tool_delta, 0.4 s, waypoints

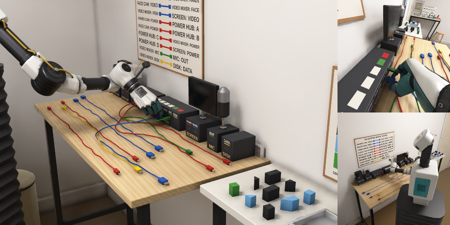R -51 553 1680, 42 88 24, 50 0 -87, 6, tips 15 32 123, 15 62 124, 7 45 62, -10 43 56, -22 42 50. Base. Camera 600, -1 31 95, 100 3 0

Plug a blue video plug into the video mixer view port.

R508497504496500508494t504527489i505473488m500500501r500500500l500500501 B500500500
